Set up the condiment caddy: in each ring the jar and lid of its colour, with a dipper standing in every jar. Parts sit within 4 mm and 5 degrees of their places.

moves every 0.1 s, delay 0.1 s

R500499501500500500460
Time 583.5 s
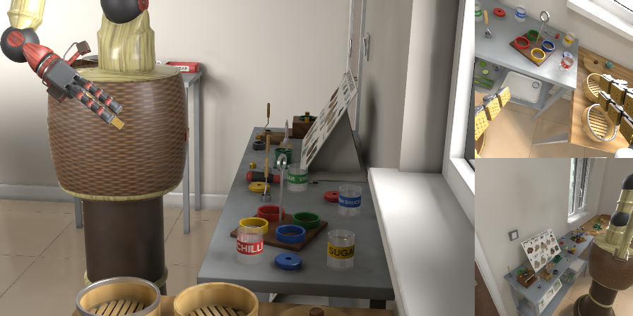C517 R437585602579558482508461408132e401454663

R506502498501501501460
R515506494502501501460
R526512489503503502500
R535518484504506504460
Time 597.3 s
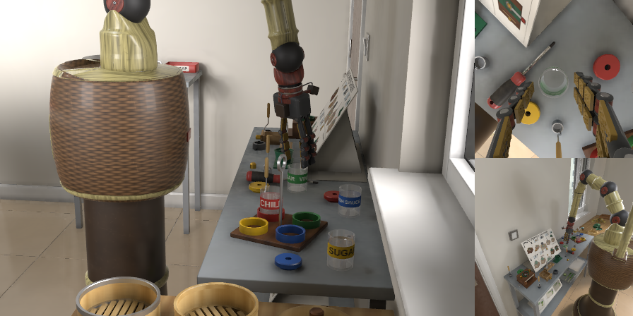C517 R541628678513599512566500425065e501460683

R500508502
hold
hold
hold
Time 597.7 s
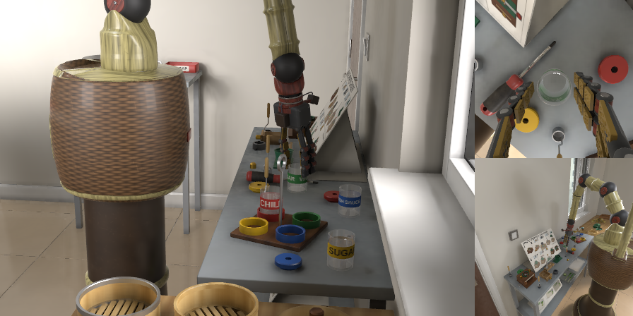C517 R542633679513598512566500425065e503465683

hold
hold
R498499501500500500479
hold
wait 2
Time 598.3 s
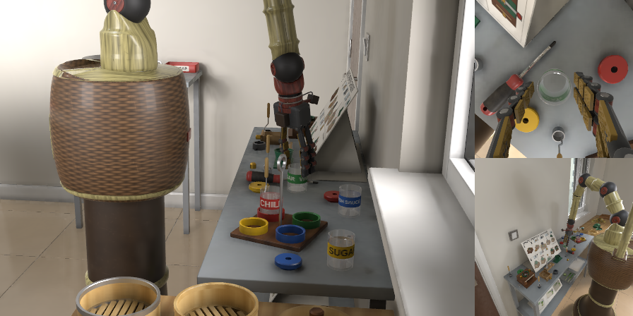C517 R541633679513598512566500425064e503465683

R499499500
hold
hold
hold
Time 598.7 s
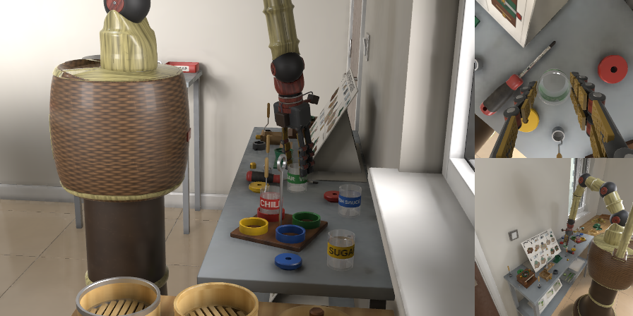C517 R541633679513598512566500425052e503465683

hold
R499499501500500500490
hold
hold
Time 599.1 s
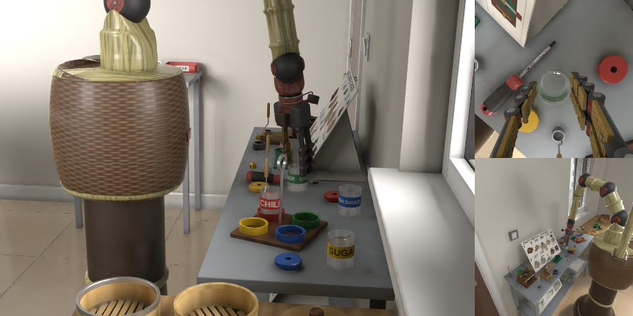C517 R542633679513599512566500425052e503465683

hold
hold
hold
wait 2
R498499500
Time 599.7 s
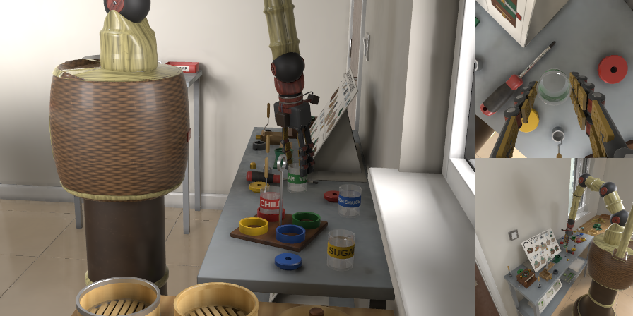C517 R542633679513599512566500425052e503465683

hold
hold
hold
R498487500
R498474498500501500500
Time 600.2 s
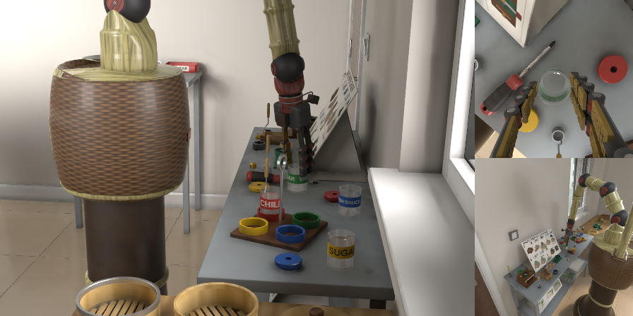C517 R541633678513599512566501425052e503463683

R499463488500505499500
R498461477500509500500
R498469464500513500500
R499482455500516500500
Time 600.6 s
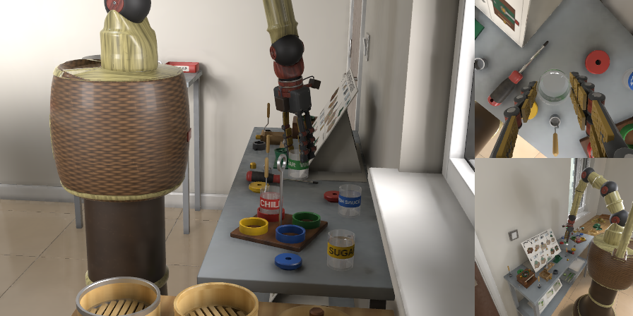C517 R541618671515598510559500419052e495452680

R499493451500518501500
R500497451500519501500
R500498452499518500500
R499497452499518499500
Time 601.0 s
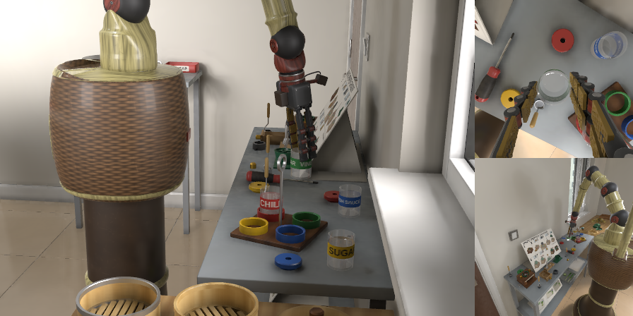C517 R541615653516598508539501408052e492452672

R498496451499519499500
R498497450499518500500
R500499448499517500500
R500503450499516500500
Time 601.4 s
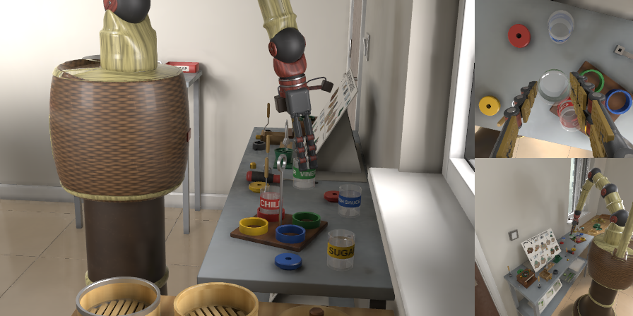C517 R541615632517598503513501401052e489455663

R500509458499513500500
R499514469499509500500
R499516483
R499513495
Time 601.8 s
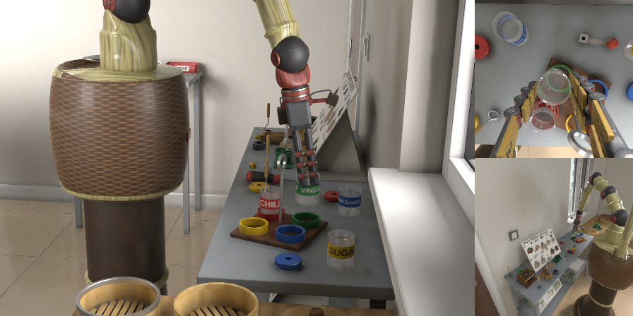C517 R541619613517599500494501400052e488462653

R499507501499501500500
R499501502
hold
hold
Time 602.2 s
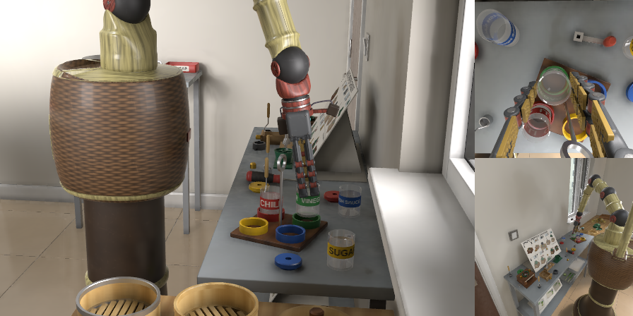C517 R541624612517599499492500400052e489466651

hold
R498500501
R497501502
R498503502
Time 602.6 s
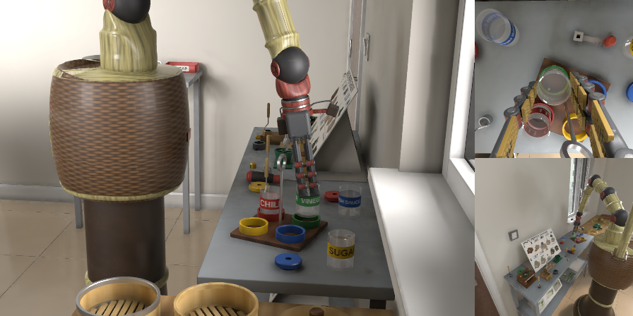C517 R541624611517599499492500400052e489466651

R499503501
R499504501
R499504501
R498504501
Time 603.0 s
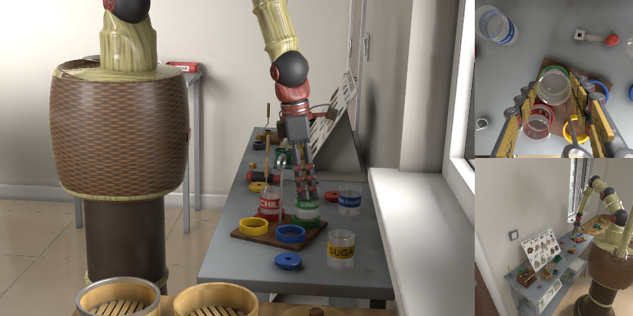C517 R541627612517599499492500400052e490468650

R499503501
R499503501
R499503502
R499503502
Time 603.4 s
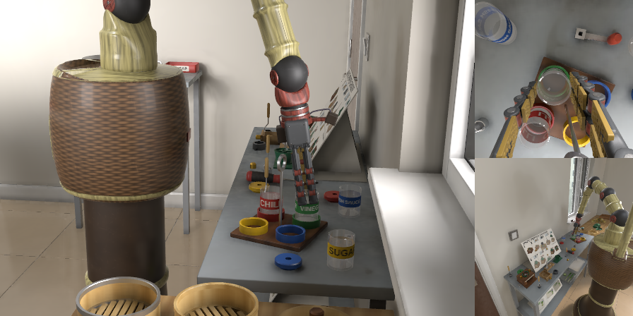C517 R541629612517599499492500400052e491469650

R499504501
R498503501
R499498501
hold
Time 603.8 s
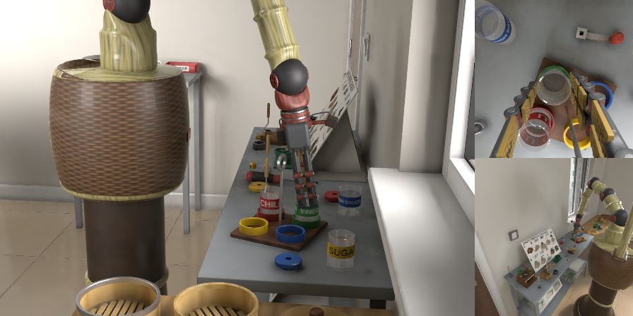C517 R541630612517598499492500400052e491471649

R499498501
hold
hold
hold
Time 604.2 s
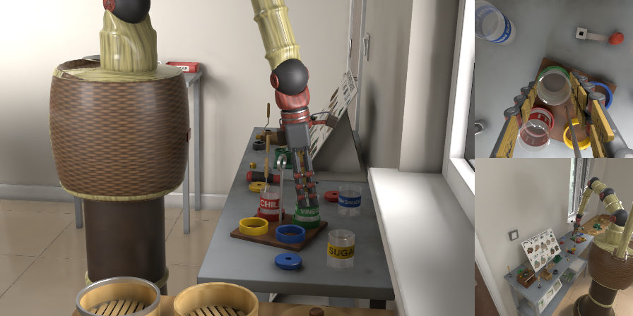C517 R541630612517599499492500400052e491470649

R498498501500500500514
hold
hold
hold
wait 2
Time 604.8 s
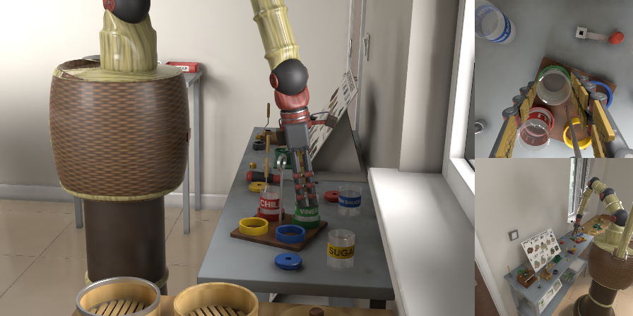C517 R541630612517599499492500400058e491470649

hold
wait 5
R499498502
hold
hold
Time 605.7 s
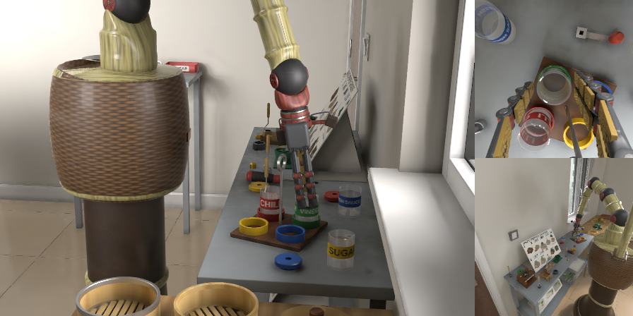C517 R541630612517599499492500400066e491470649

hold
R501487503500499499500
R505476508500498499500
R515470518499496496500
R526474530499494493500
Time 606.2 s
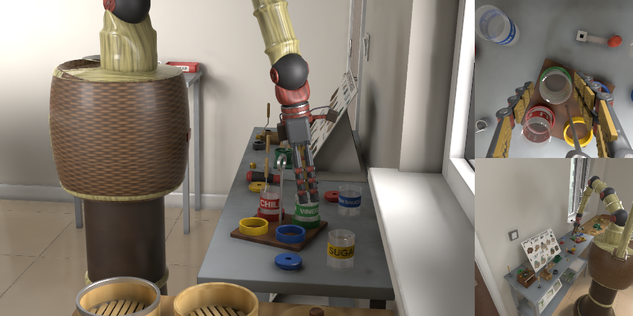C517 R542626613518598499493500400066e490467651

R533481537500492491500
R535487537500492491500
R532494532501492492500
R527499526501493494500
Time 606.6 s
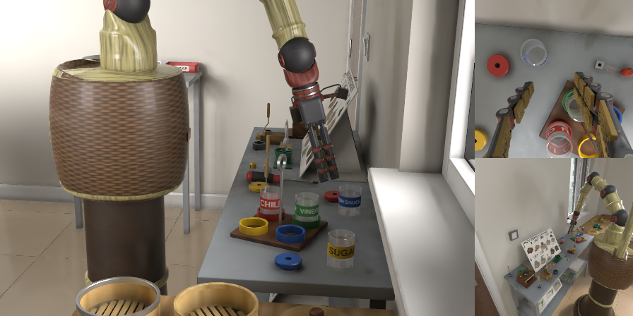C517 R555618627529596500503499400066e492461661

R518504517501496496500
R510507509501498498500
R504505504
hold
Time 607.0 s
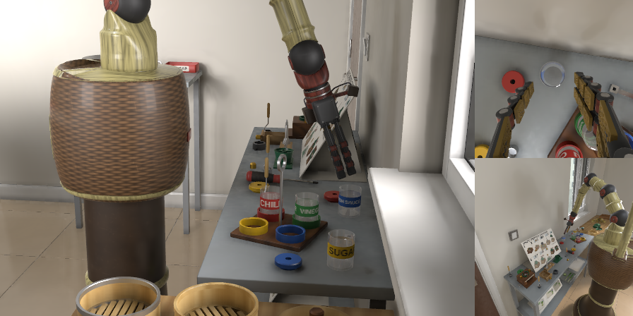C517 R564619634534594503510500401066e496464664

hold
hold
R502508502
R506518503
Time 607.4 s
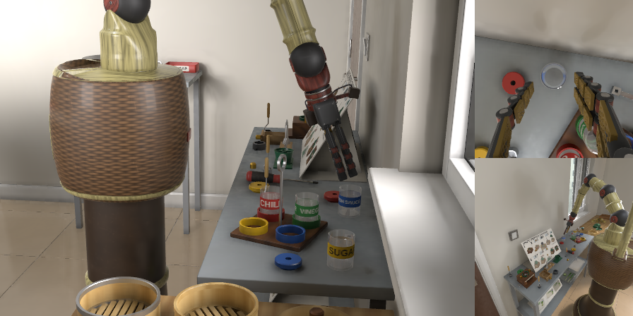C517 R564620634534594504510500401066e496464664

R508525504
R509524502
R505518502
R502511502
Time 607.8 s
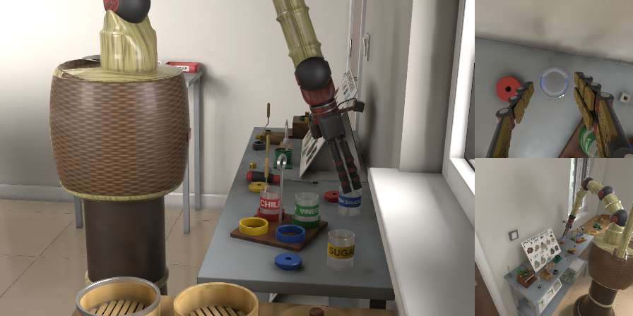C517 R568630635534594504510500401066e501473662

R501503502
R499500502
hold
hold
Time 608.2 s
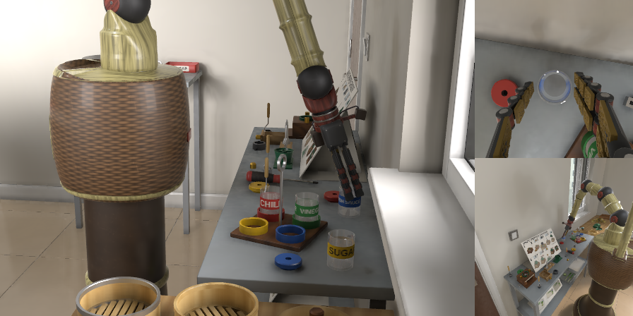C517 R569633635534594504510500401066e503476662

R499499501500500499479
hold
R498498501
hold
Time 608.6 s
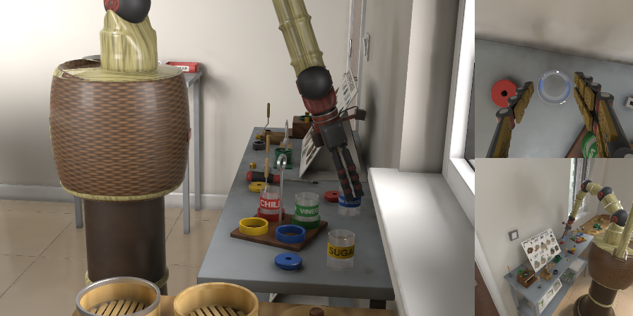C517 R569633635535594504510500401066e502476662

hold
hold
hold
hold
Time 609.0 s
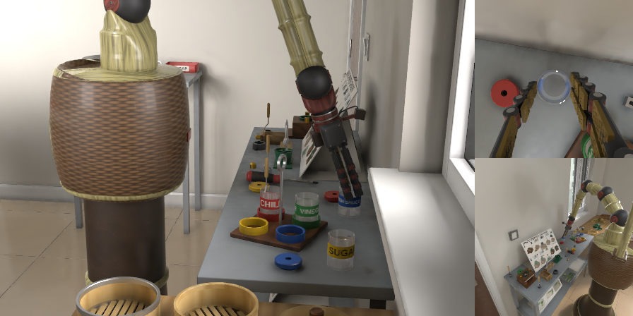C517 R569633635535594504510500401053e502476662

hold
hold
R499499502499500500490
hold
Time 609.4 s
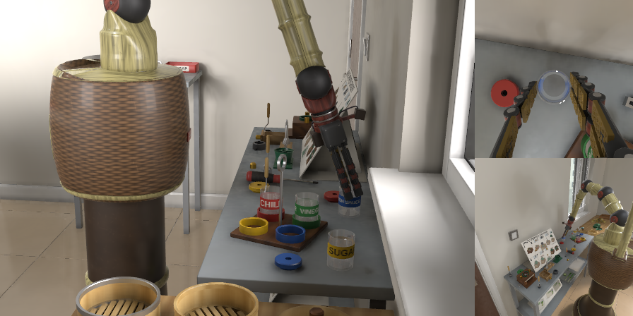C517 R569633635535594504510500401052e502476662

R498499501500500500500
R498499501
hold
hold
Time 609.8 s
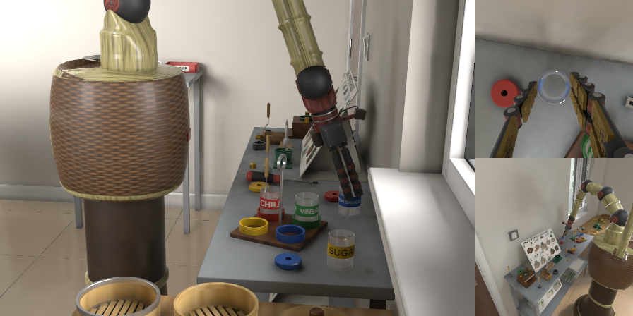C517 R569633635535594504510500401052e502476662

hold
hold
R499487501
R498473501
R496458497499498500500
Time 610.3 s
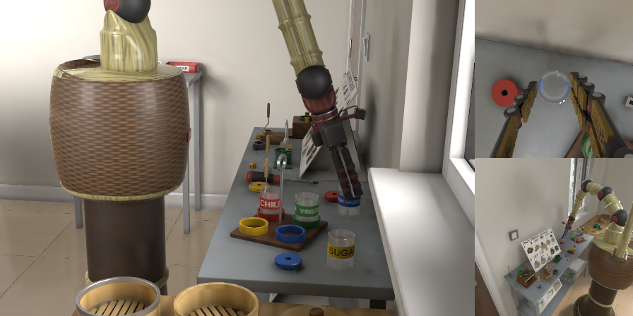C517 R569632635534594504510500401052e502475662

R491452494500496500500
R485453486500491500500
R479459479500485500500
R475468473501482500500
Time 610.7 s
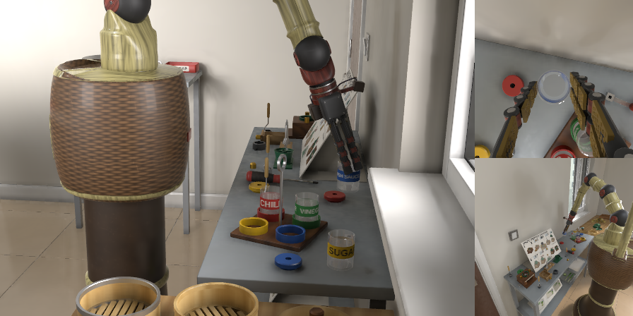C517 R566614632534594505517499401052e494461663

R474476470501482501500
R474482471500482501500
R474484473499482500500
R475484474499482500500
